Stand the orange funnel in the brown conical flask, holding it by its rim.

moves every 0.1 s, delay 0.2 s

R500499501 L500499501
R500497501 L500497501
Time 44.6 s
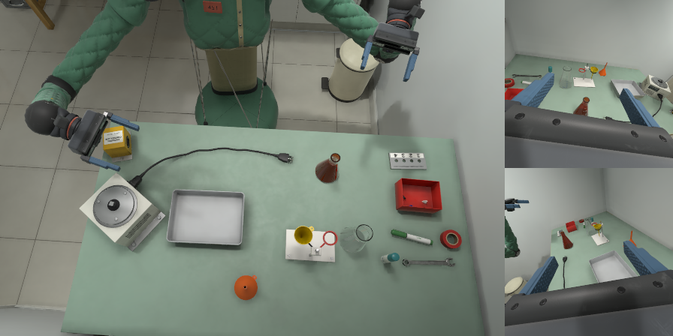C569 R420698338593523471470500404110e316769432 L591692391469523408405497531110e643787494

R499492501e502495498 L499492502e500493499
R499486502e502488498 L499486502e500487499
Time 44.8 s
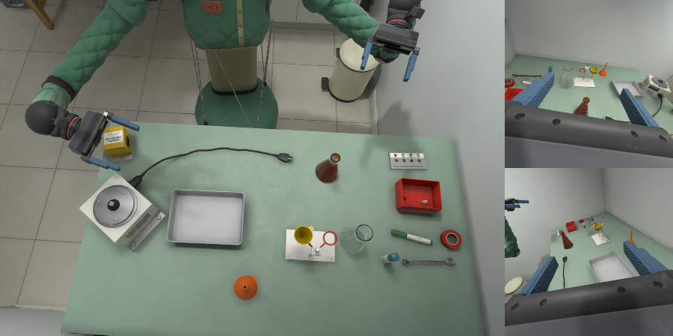C569 R420698338593523471470500404110e316769432 L591692391469523408405497531110e643787494

R499479502e502482498 L500479502e500480499
R500475502e503479496 L500475502e502476498
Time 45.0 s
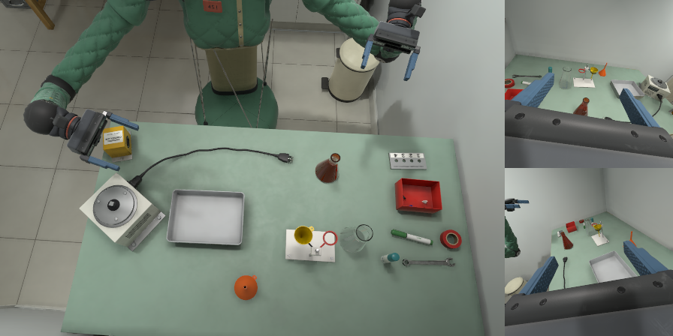C569 R420696338593523471470500404110e316768431 L591690391469523408405497531110e643786494

R500471501e503476495 L500471501e504472497
R500475501e503478496 L499475501e502475498
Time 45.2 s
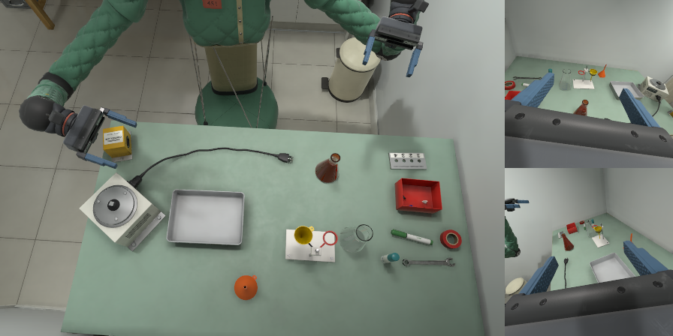C569 R420692338593523471470500404110e316764432 L591685391469523408405497531110e643782494

R499476501e503479497 L500476501e501476498
R499477501e502480497 L500477501e500478499
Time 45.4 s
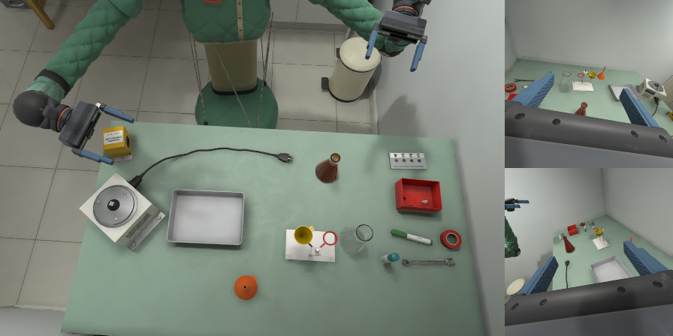C569 R420686338593523471470500404110e316758431 L591680391469523408405497531110e644776493

R499478501e502480498 L500478501e500479499
R500479502e502481498 L499479502e500480499
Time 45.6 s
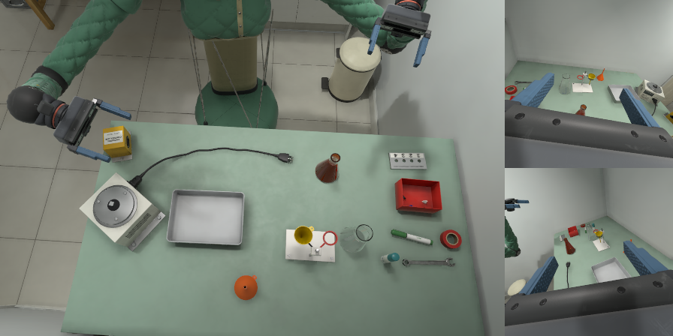C569 R420681338593523471470500404110e316754431 L591675391469524408405497531110e644771493

R500478502e503481497 L499478502e500479499
R499478501e503481497 L500478502e500479499
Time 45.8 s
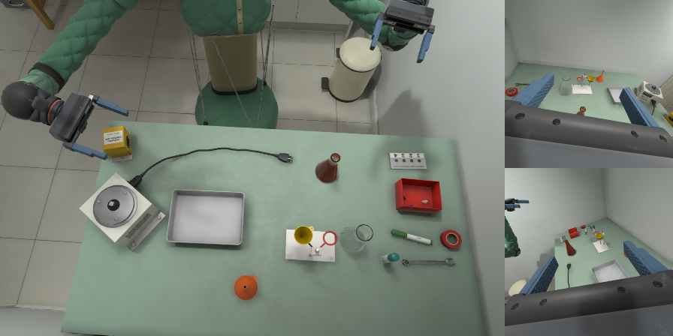C569 R420677338593523471470500404110e316749431 L591671390469523408405497531110e644767493

R499477501e503480497 L500477501e500478499
R500478501e503480498 L500478501e500479499
